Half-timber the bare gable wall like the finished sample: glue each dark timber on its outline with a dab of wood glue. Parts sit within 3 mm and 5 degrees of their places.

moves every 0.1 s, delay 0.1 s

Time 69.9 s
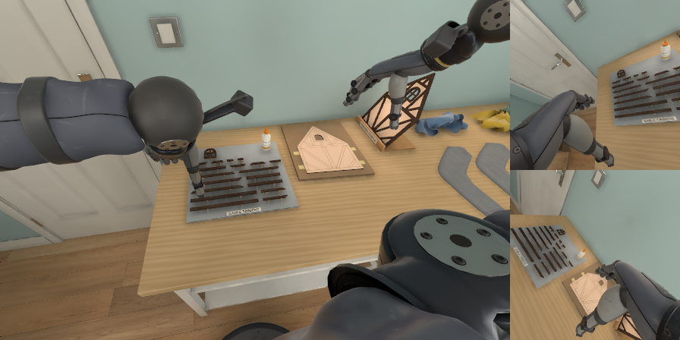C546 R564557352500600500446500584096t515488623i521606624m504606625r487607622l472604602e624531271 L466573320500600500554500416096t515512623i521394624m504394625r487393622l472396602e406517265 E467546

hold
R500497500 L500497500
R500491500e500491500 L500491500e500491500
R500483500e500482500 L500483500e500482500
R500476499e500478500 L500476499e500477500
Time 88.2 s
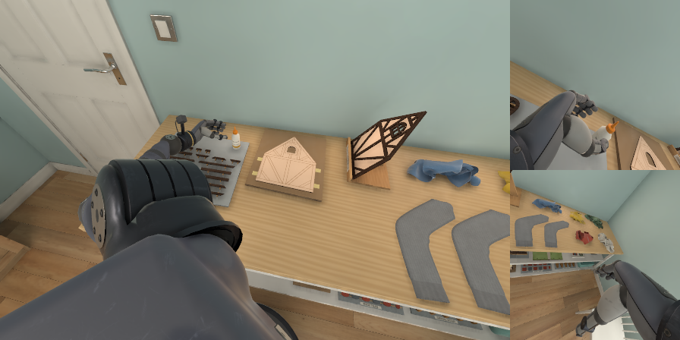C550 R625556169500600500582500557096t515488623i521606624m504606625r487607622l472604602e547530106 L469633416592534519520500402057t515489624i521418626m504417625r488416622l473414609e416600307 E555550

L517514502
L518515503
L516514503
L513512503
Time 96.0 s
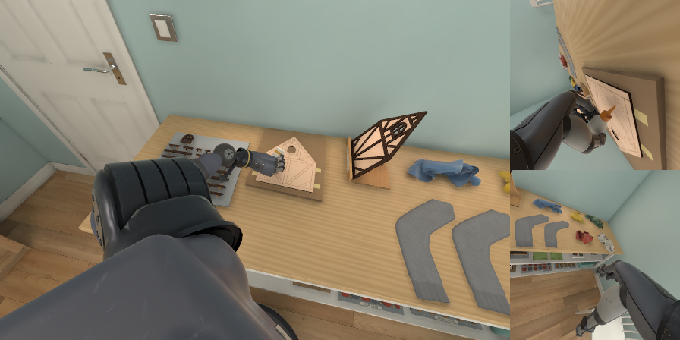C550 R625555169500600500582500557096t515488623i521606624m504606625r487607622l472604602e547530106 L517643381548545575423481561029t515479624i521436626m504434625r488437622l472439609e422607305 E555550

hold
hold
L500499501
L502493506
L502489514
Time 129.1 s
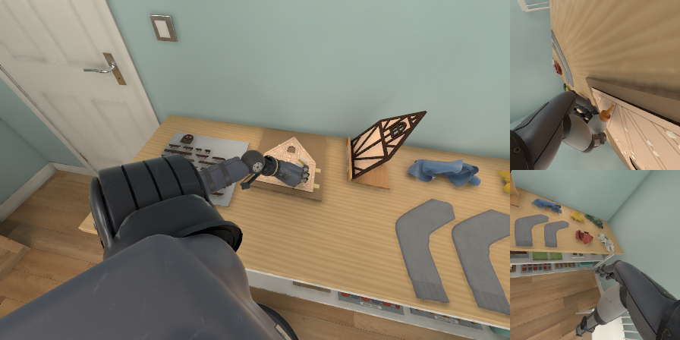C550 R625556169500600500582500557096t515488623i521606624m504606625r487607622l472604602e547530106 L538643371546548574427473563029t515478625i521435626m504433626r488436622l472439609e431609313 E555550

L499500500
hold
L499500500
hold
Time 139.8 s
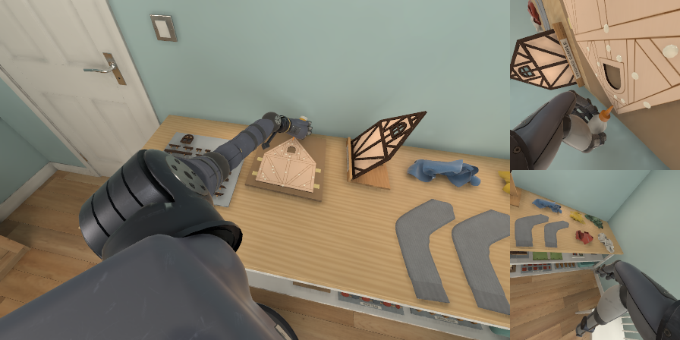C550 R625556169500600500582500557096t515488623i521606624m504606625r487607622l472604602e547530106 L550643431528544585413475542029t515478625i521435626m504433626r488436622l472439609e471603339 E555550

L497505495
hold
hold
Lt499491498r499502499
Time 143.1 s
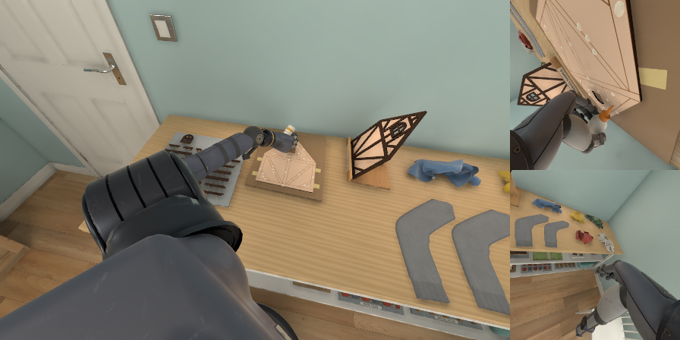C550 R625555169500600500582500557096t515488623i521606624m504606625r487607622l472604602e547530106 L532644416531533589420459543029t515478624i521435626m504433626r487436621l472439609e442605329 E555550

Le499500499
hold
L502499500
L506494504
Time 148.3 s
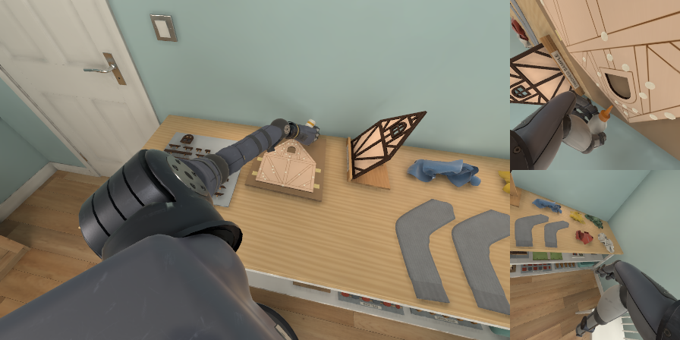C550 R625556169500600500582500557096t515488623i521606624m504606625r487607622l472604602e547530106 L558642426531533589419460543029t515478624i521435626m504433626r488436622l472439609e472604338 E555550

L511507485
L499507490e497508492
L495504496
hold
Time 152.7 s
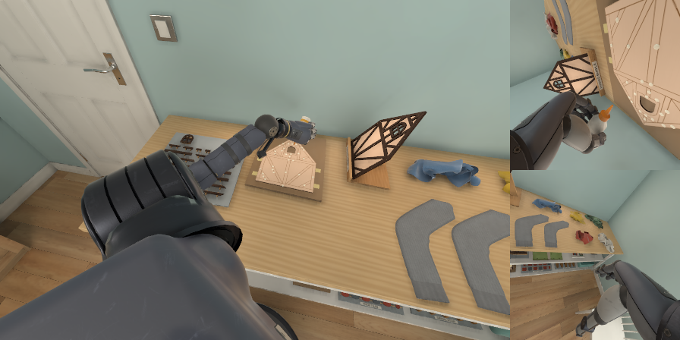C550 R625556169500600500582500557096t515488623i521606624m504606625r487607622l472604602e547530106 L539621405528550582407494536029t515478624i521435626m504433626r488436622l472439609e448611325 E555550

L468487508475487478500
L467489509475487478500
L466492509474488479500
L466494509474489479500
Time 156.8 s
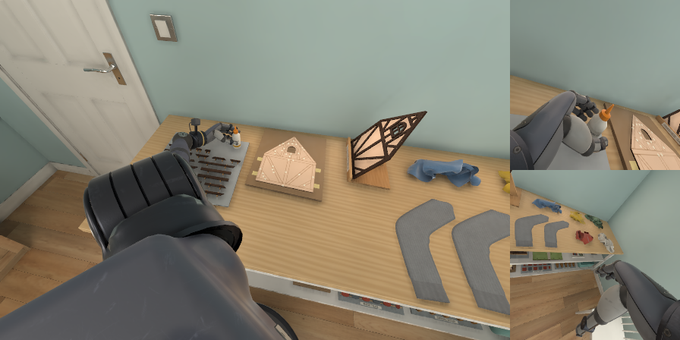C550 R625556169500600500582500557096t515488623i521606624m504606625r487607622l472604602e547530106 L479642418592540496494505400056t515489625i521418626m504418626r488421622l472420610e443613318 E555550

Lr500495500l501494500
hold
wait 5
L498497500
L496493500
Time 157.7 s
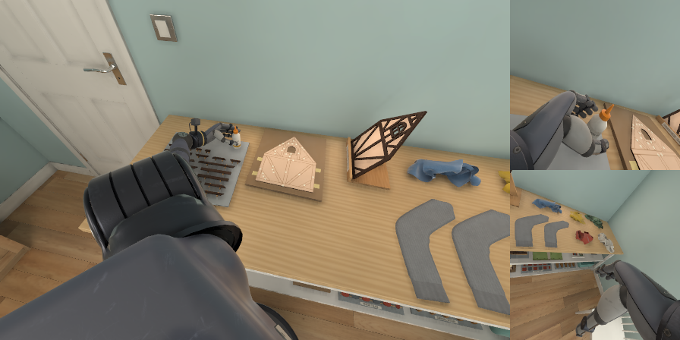C550 R625556169500600500582500557096t515488623i521606624m504606625r487607622l472604602e547530106 L479642418592540496494505400058t515490624i521417626m504417626r488417622l473414610e443613318 E555550

L492486501
L488480500
L485474500
L483470500
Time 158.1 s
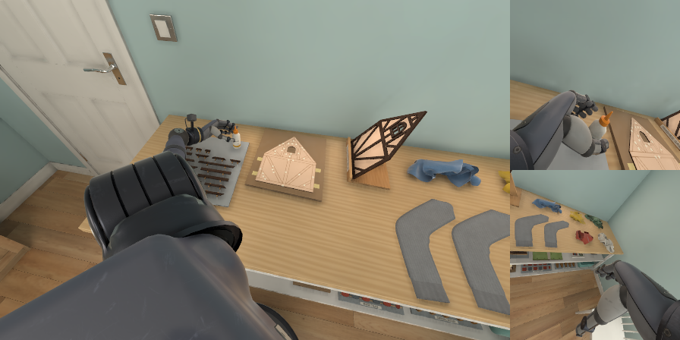C550 R625556169500600500582500557096t515488623i521606624m504606625r487607622l472604602e547530106 L475635418591540496494505400058t515490624i521417626m504417626r488417622l473414610e438611318 E555550

L483469501
L485474501
L490482501
L496491500
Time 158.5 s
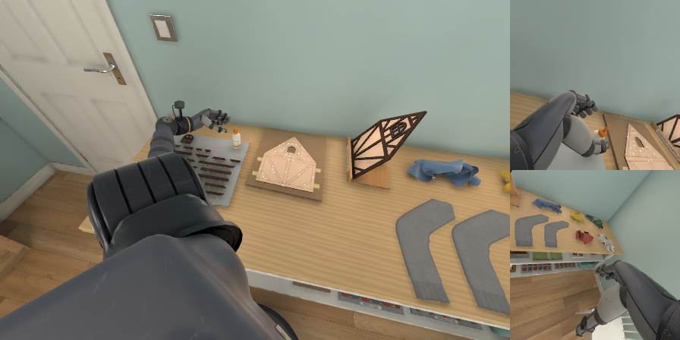C550 R625556169500600500582500557096t515488623i521606624m504606625r487607622l472604602e547530106 L468623418591540496494505400058t515490624i521417626m504417626r488417622l473414610e433608318 E555550

L499498500
hold
hold
Li499499500m500501499
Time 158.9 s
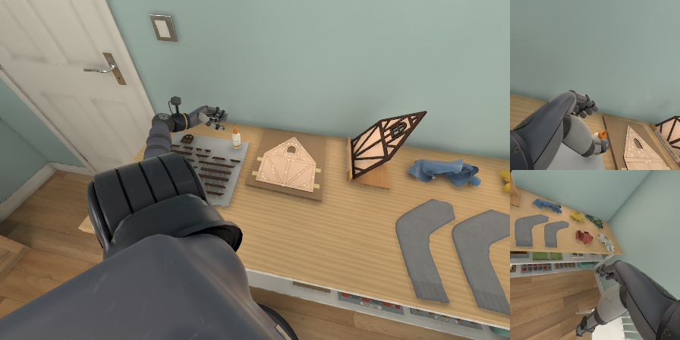C550 R625556169500600500582500557096t515488623i521606624m504606625r487607622l472604602e547530106 L468622418592540496494505400058t515490624i521417626m504417625r488417622l473414610e433608318 E555550

Lt500505500i498493500m500512496r500506498l500501500
Lt500513501i496485500m501530480r501527488l502518499
Lt500519499i495483499m502536462r501539468l505539485
Lt500517498i496485497m502526459r502534455l506544461
Lr501516459l504527456
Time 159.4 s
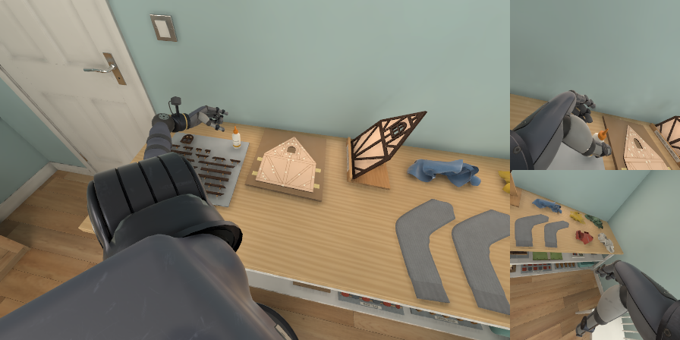C550 R625556169500600500582500557096t515488623i521606624m504606625r487607622l472604602e547530106 L468622418592540496494505400066t515507624i516398625m506455589r489456590l478454593e433608318 E555550

Ll500506469
Lm500500494l500498486
hold
Lm500499497r500500499
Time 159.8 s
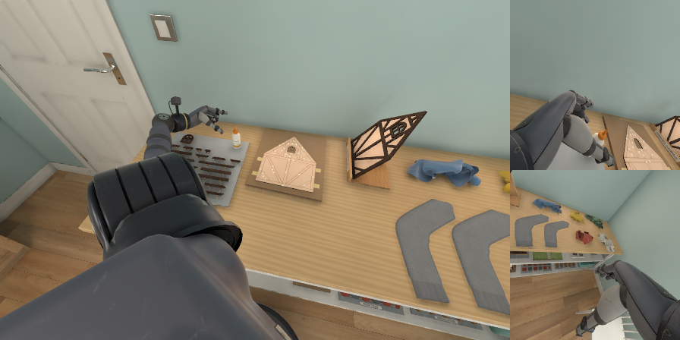C550 R625556169500600500582500557096t515488623i521606624m504606625r487607622l472604602e547530106 L468622418592540496494505400069t515512623i515399625m506457575r490460567l478460561e433608318 E555550

Ll500500499
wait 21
L498492497500500501500t500493501i500501500
L494485493500500503500t500485501i500510500
L485487484501501510500t500485499i500510500
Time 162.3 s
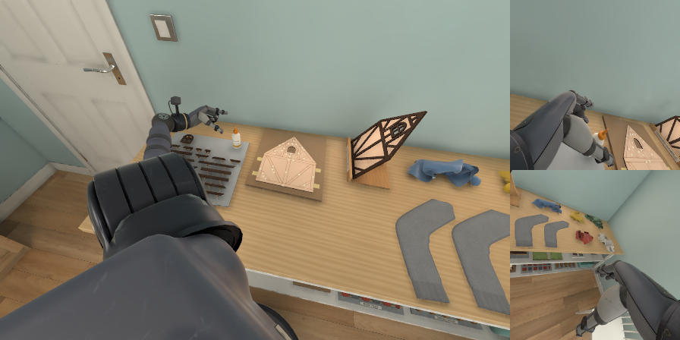C550 R625556169500600500582500557096t515488623i521606624m504606625r487607622l472604602e547530106 L467620417591541496494505400064t515508624i515401626m506456575r490460567l478461560e431607316 E555550

L475495474502502517500t500488494i500507498
L468504466503502520500t500489487i500509488
L464511461503502521500t500489484i500512482
L463516459503502522500t501489488i501510484
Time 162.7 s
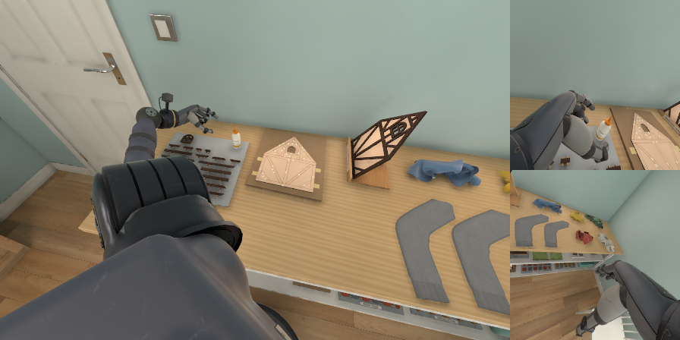C550 R625556169500600500582500557096t515488623i521606624m504606625r487607622l472604602e547530106 L453621403575566496490506401035t516488613i515419615m506456575r490460567l478461560e419606303 E555550

L464520460503503522500t501487494i501509493
L465523461503503521500t501490498i501510499
L465526462502502521500t501489499i501512500
L467530463502502520500i501505500
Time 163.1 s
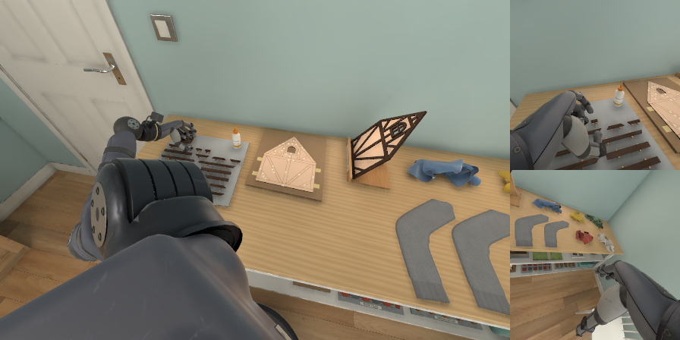C550 R625556169500600500582500557096t515488623i521606624m504606625r487607622l472604602e547530106 L437632386550587498485506401016t517474606i517431608m506456575r490460567l478461560e412604286 E555550

L469532466503503520500i501506500
L475532471502502518500t501498500
L481531478502501514500t500506500i501503499m500500499r500500499l501500499
L488526486501501510500t500502500i500501499m500500499
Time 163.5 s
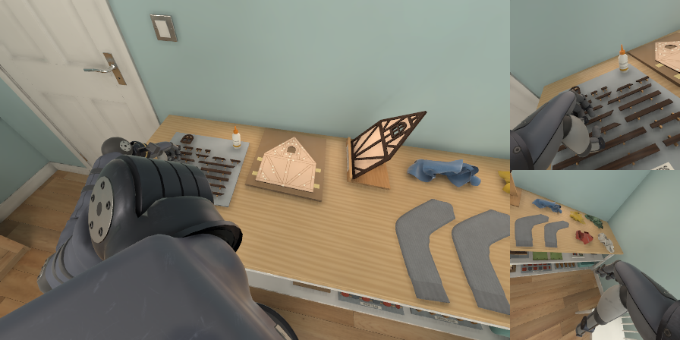C550 R625556169500600500582500557096t515488623i521606624m504606625r487607622l472604602e547530106 L424646374526597500481506402009t518471606i518437608m506456574r490460566l478461560e412604272 E555550

L493520492501501507500i500501499
L497512496500501504500t500496499i500504499m500500498r500500498l500500498
Lt500499500i499500500m500500501r500500501l500501500
Lt500498500i500502500m500501500r500499500l500500499
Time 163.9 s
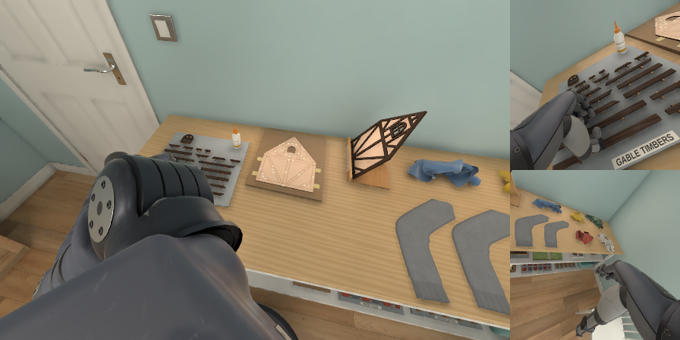C550 R625556169500600500582500557096t515488623i521606624m504606625r487607622l472604602e547530106 L422651371519598500479505402008t517470606i518438607m506456573r490460565l478461559e413604269 E555550

Li500498501m500500502r500500501l500500501
hold
hold
L500504501
L500508501501500499500
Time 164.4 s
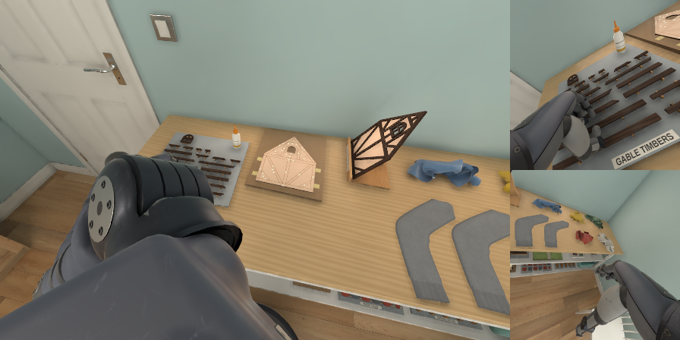C550 R625556169500600500582500557096t515488623i521606624m504606625r487607622l472604602e547530106 L422652372519598500479504402007t517469606i518437608m506456575r490460566l478461560e413604270 E555550

L500509501
L500508500
hold
hold
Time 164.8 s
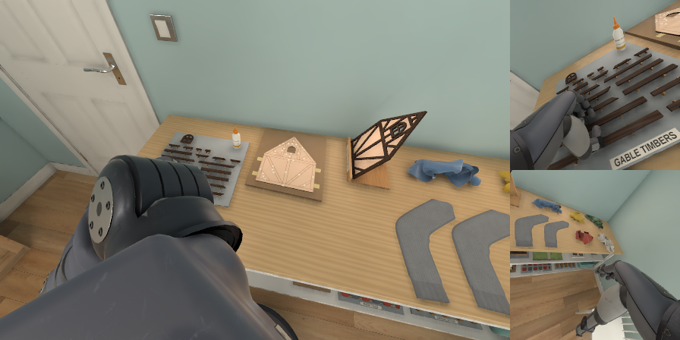C550 R625556169500600500582500557096t515488623i521606624m504606625r487607622l472604602e547530106 L422655372520598501479506402007t517469606i518437608m506456575r490460566l478461560e414606270 E555550

Lt500496501i500504500
Li500505500
Lt500496500i500505500
Lt500497500i501505500
Li501505500
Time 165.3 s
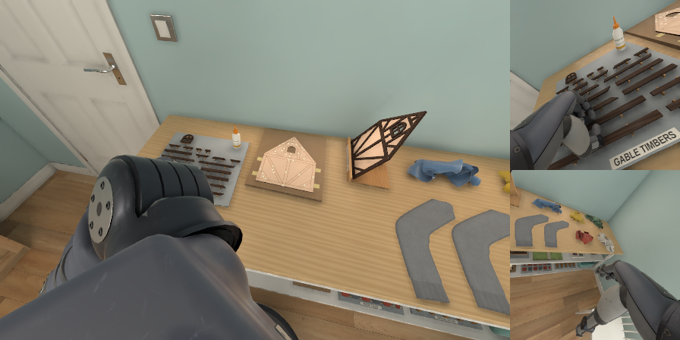C550 R625556169500600500582500557096t515488623i521606624m504606625r487607622l472604602e547530106 L422655372520598501479505402002t517466607i518442608m506456575r490460566l478461560e414605270 E555550

Lt500502499i500501499
Lt500500498i500502498m500500498r500500499l501500499
Lm500500497r500500497l501500498
Lt500497499i500502499m500500497l501500497
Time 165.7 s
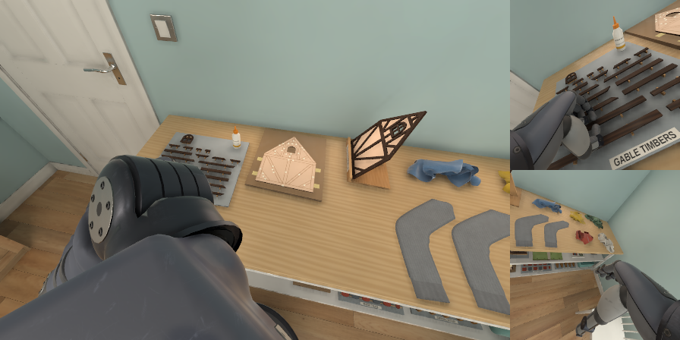C550 R625556169500600500582500557096t515488623i521606624m504606625r487607622l472604602e547530106 L422655372520598501479505402002t517467606i519443608m506456574r490460565l479461559e414606270 E555550

Lm500500497r500500497
Lm500500497r500499498l500500498
Lm500500497r500499498l500499498
hold
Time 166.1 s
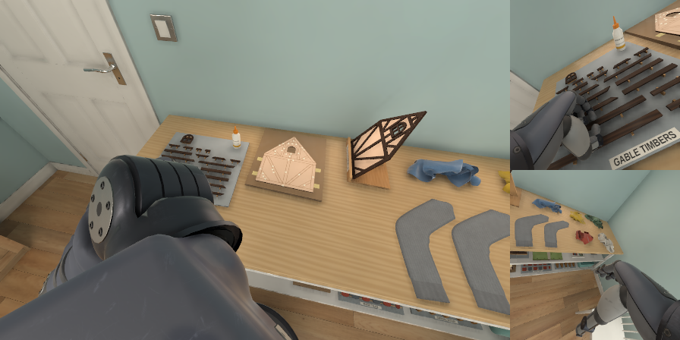C550 R625556169500600500582500557096t515488623i521606624m504606625r487607622l472604602e547530106 L422655372520598501479505402001t517466606i518443608m506456569r490459561l479460555e414606270 E555550

L500499500
L502494500
L506487500
L518484501497501499500
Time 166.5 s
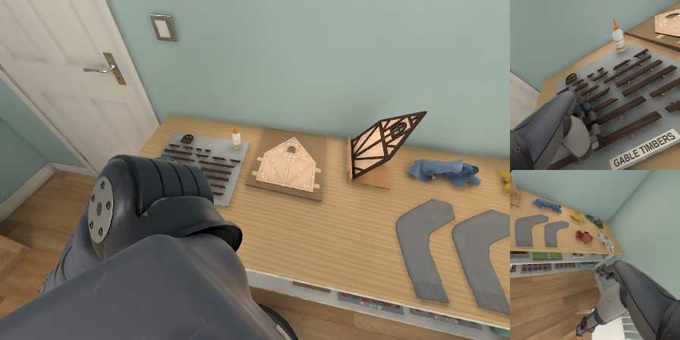C550 R625556169500600500582500557096t515488623i521606624m504606625r487607622l472604602e547530106 L424651372520598501479505402001t517466606i518443608m506456568r490459561l479460555e413605269 E555550

L531484502494502499500
L546486503492504499500
L556489502491504499500
L562492501492503499500
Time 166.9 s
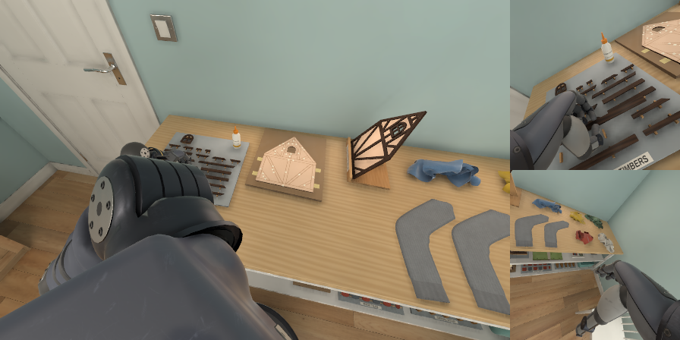C550 R625556169500600500582500557096t515488623i521606624m504606625r487607622l472604602e547530106 L442646372521597490475495403001t517466606i518443608m506456568r490459561l479460555e413605276 E555550

L564494499494503500500
L565495497495503501500
L565496497496502501500
L564498496498501501500
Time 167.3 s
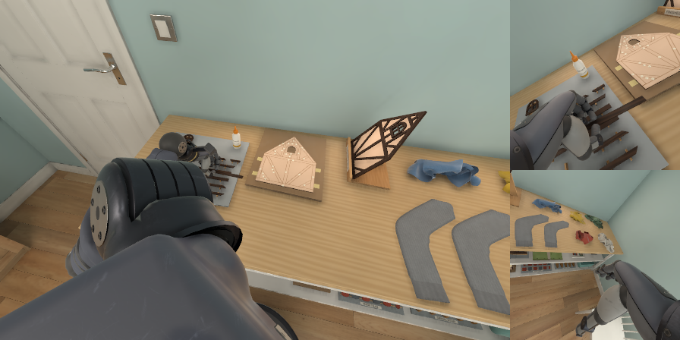C550 R625556169500600500582500557096t515488623i521606624m504606625r487607622l472604602e547530106 L473644370519596481471487405001t517466606i518443608m506456568r490459561l479460555e418609287 E555550

L564499495500501502500
L565500494
L565501494502500500500
L564503493505500500500
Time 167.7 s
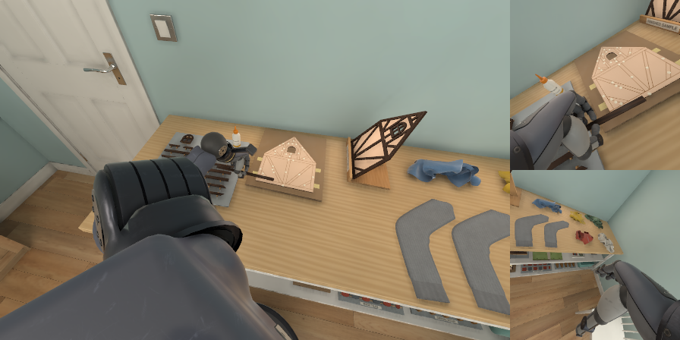C550 R625556169500600500582500557096t515488623i521606624m504606625r487607622l472604602e547530106 L501644368517597483471489405001t517466606i518443608m506456568r490459561l479460555e430616296 E555550

L562506491506500499500
L555508490507499498500
L545511491509498497500
L532513491508499496500
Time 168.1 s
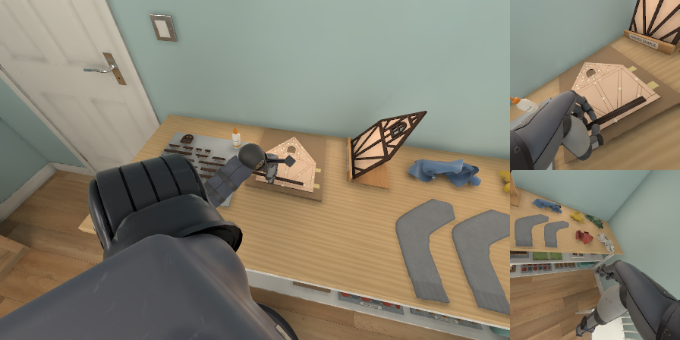C550 R625556169500600500582500557096t515488623i521606624m504606625r487607622l472604602e547530106 L524649364520598495472500404001t517466606i518443608m506456568r490459561l479460555e445623296 E555550

L519514492506499496500
L509509496
L502503499502500499500
hold
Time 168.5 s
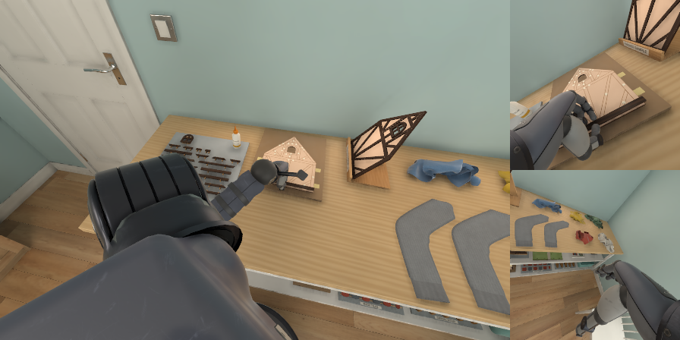C550 R625556169500600500582500557096t515488623i521606624m504606625r487607622l472604602e547530106 L528651363523597499473505404001t517466606i518443608m506456568r490459561l479460555e448625291 E555550

hold
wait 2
L499503501
L499507502
L500508501
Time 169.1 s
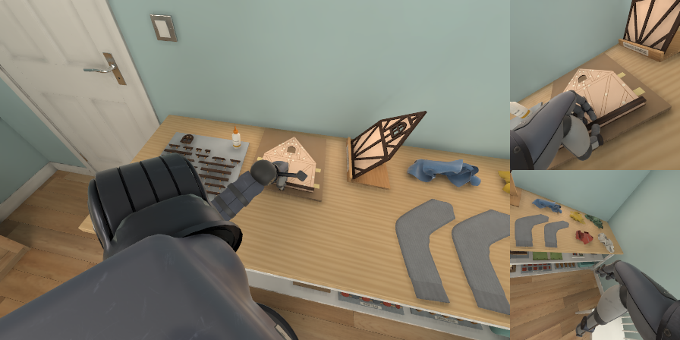C550 R625556169500600500582500557096t515488623i521606624m504606625r487607622l472604602e547530106 L527652363523597499473506404001t517466606i518443608m506456568r490459561l479460555e448625291 E555550

L500506500
L500504500
L500503500500499500500
L500502500
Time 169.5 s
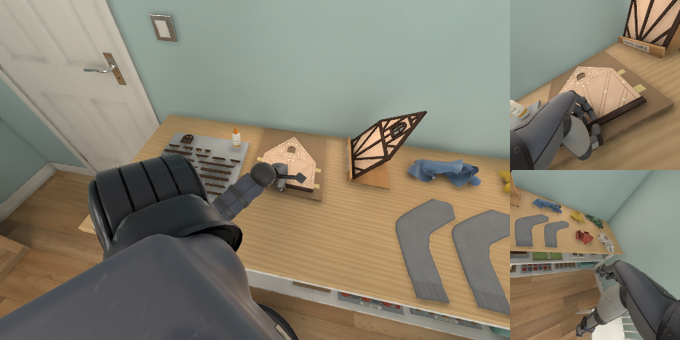C550 R625556169500600500582500557096t515488623i521606624m504606625r487607622l472604602e547530106 L527655363523597499473506404001t517466606i518443608m506456568r490459561l479460555e448625290 E555550

hold
Lt501499499
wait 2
Lt500499500i500501500
Lt500501500i500499500
Lt500503500i500498500
Lt500504500i500496500
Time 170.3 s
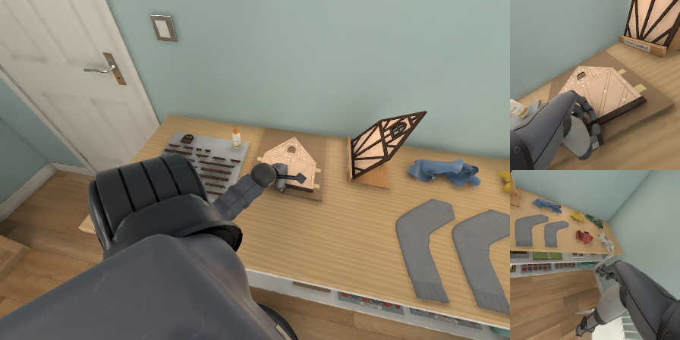C550 R625556169500600500582500557096t515488623i521606624m504606625r487607622l472604602e547530106 L527655363523597499474506404004t518468606i518442608m506456568r490459561l479460555e448625290 E555550

hold
Lt499501500i499496500m500500501r500500501l500500501
hold
L500499500t500499500
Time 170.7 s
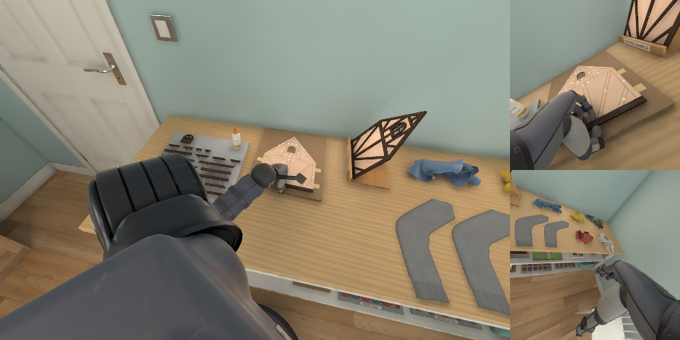C550 R625556169500600500582500557096t515488623i521606624m504606625r487607622l472604602e547530106 L527655363523597499474506404008t517470606i518438608m506456569r490459562l478460556e448625290 E555550

L500496499499501500500m500500503r500500502l500500501
L499493497498501501500m500500504l501501503
L497494492495501502500m500501503r500500502
L497497488492502502500m500500502r500500502
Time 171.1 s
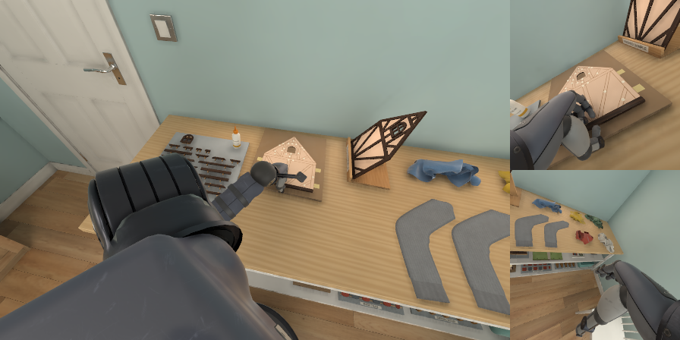C550 R625556169500600500582500557096t515488623i521606624m504606625r487607622l472604602e547530106 L526653361521597494472500404007t517469606i518437608m506457573r490459564l479461558e448625291 E555550

L498501491m500500502r500500502l500500501
L499503497498500501500
L499504500
L500504500
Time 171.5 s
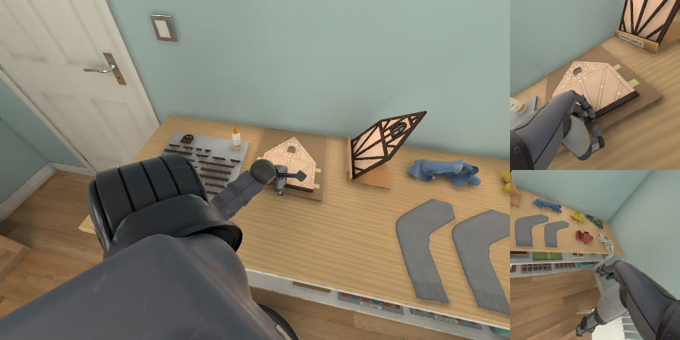C550 R625556169500600500582500557096t515488623i521606624m504606625r487607622l472604602e547530106 L526654359520597490472497404007t517469606i518437607m506457574r490459566l479461559e447625291 E555550

hold
hold
L496494500
L491485502i500500501
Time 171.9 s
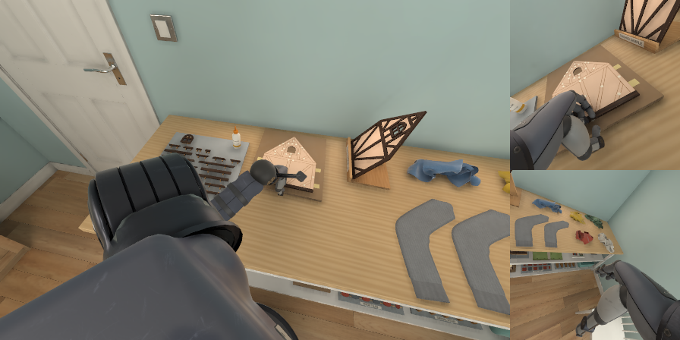C550 R625556169500600500582500557096t515488623i521606624m504606625r487607622l472604602e547530106 L525652359520597490472496404007t517469606i518437608m506457574r490459566l479461559e447624291 E555550

L477481505501499500500
L462484507503498500500
L448489509503497500500
L440493511503497500500
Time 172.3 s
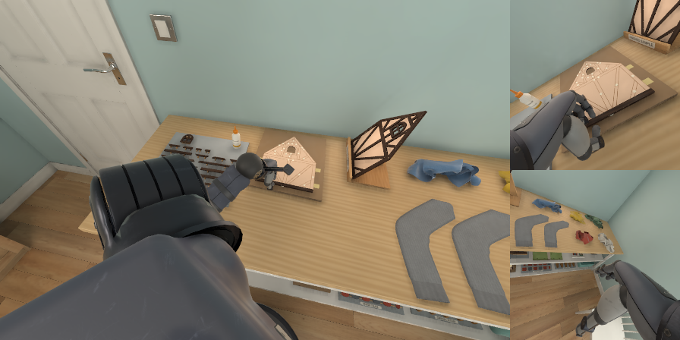C550 R625556169500600500582500557096t515488623i521606624m504606625r487607622l472604602e547530106 L507646363520598495475500403007t517469606i518437608m506457574r490459566l479461559e436620289 E555550

L437497513503498500500
L437500513503498501500
L437503512503498501500
L438505512503498501500
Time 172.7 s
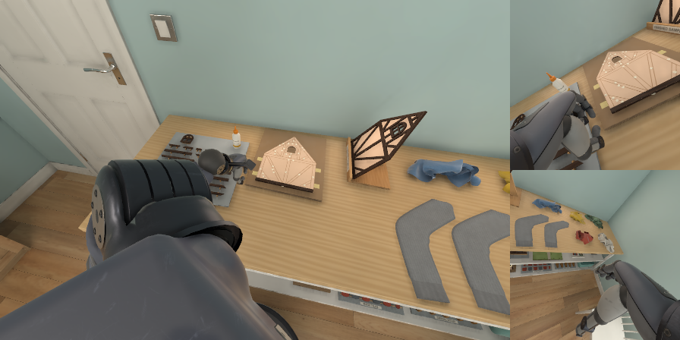C550 R625556169500600500582500557096t515488623i521606624m504606625r487607622l472604602e547530106 L479647368520598499478504403007t517469606i518437608m506457574r490459566l479461559e419611281 E555550

L444507511
L453509510501499500500
L466512507
L477513504
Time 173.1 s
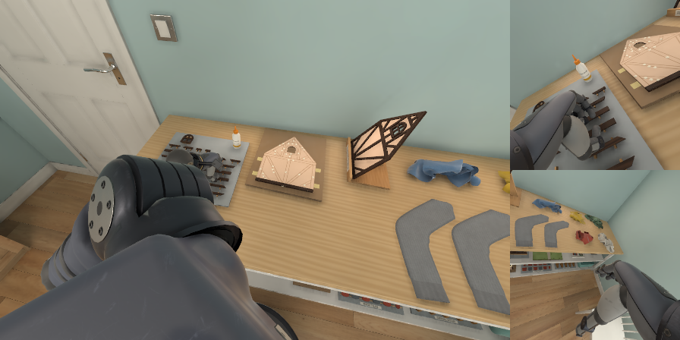C550 R625556169500600500582500557096t515488623i521606624m504606625r487607622l472604602e547530106 L462650372520598501479505402007t517469606i518437608m506457574r490459566l479461559e410602277 E555550

L489508502
hold
hold
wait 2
L500504499
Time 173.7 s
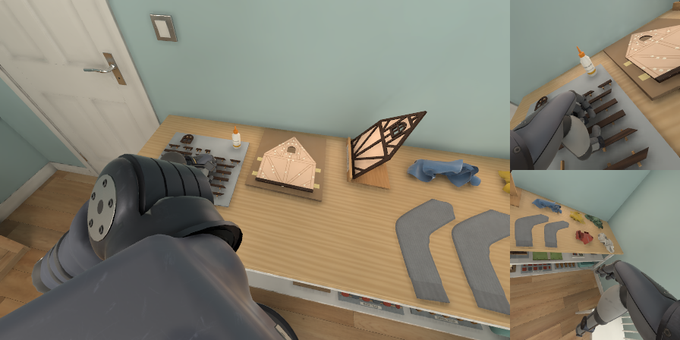C550 R625556169500600500582500557096t515488623i521606624m504606625r487607622l472604602e547530106 L459652372520598501479505402007t517469606i518437608m506457574r490459566l479461559e409602276 E555550

L501507499
L501508500
L500506500
L500503500
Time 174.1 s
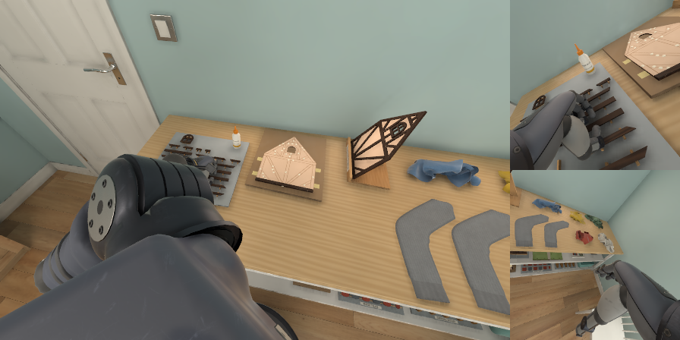C550 R625556169500600500582500557096t515488623i521606624m504606625r487607622l472604602e547530106 L460655372520598501479505402007t517469606i518437608m506457574r490459566l479461559e410602276 E555550

hold
Lt500500501
hold
Lt500496501i500505500
Lt500495500
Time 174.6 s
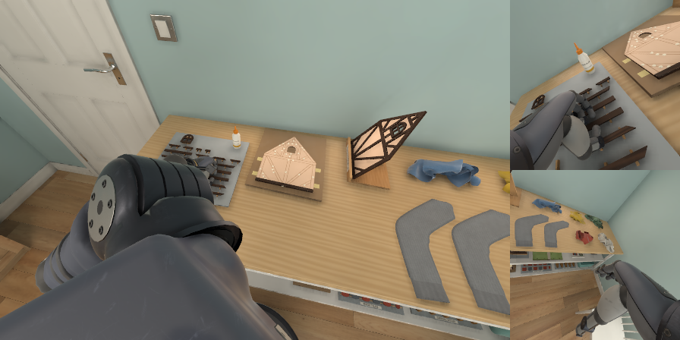C550 R625556169500600500582500557096t515488623i521606624m504606625r487607622l472604602e547530106 L460655372520598501479505402006t518468606i518438608m506457574r490459566l479461559e410602276 E555550

Li501505500
Li501506500
Lt500501500i500501500
Lt500501499i500502498m500500499r500500499l500500499
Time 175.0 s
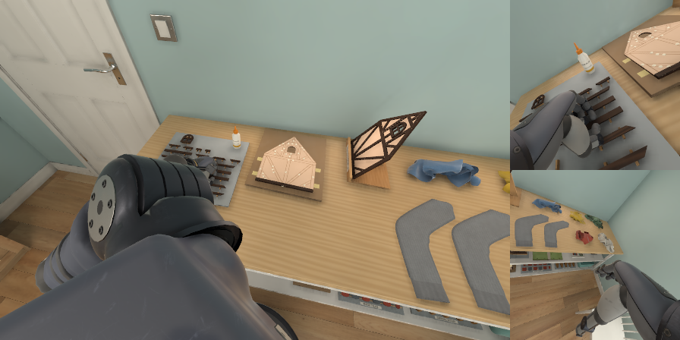C550 R625556169500600500582500557096t515488623i521606624m504606625r487607622l472604602e547530106 L460655372520598501479505402001t518466607i519443609m506457574r490459566l479461559e410602276 E555550

Lt500500498m500500497r500500497l500500498
Lt500498499i500503499
Lm500500497r500500497l501500498
Lm500500497r500499498l501499498
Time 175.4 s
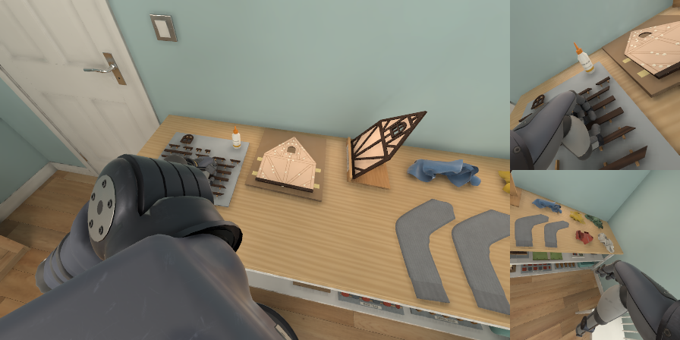C550 R625556169500600500582500557096t515488623i521606624m504606625r487607622l472604602e547530106 L460655372520598501479505402001t518466606i518443608m507457572r490460563l478461557e410603276 E555550

L500501500r500499498
L500500500
L500495500
L501488501500499500500
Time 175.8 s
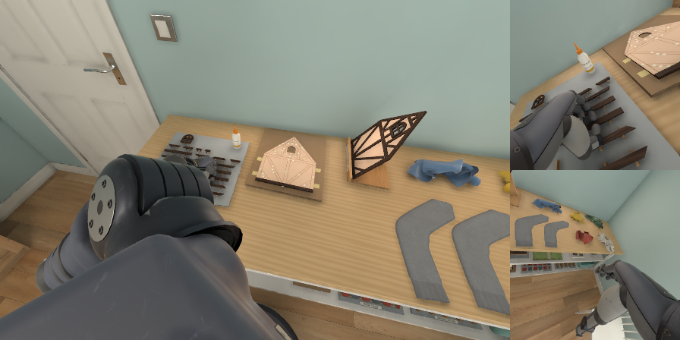C550 R625556169500600500582500557096t515488623i521606624m504606625r487607622l472604602e547530106 L460655372520598501479505402001t518466606i518443608m507457569r490459561l479460556e410602276 E555550

L506477503500496500500
L512471505500491500500
L520469507500483500500
L526471510500476500500
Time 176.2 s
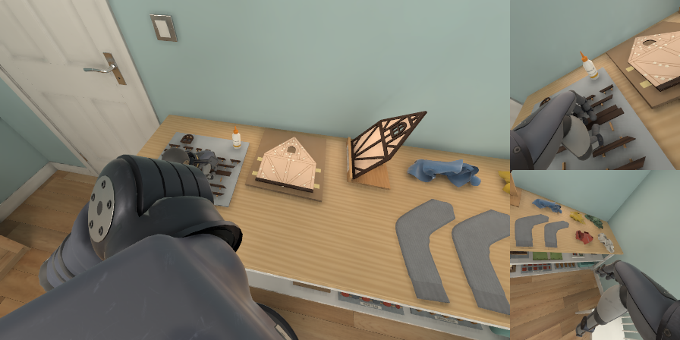C550 R625555169500600500582500557096t515488623i521606624m504606625r487607622l472604602e547530106 L463645374519598503489505401001t518466606i518443608m507457569r490459561l479460556e415607278 E555550

L531476512500472499500
L533483512500470499500
L535489512500470500500
L537494512500469500500
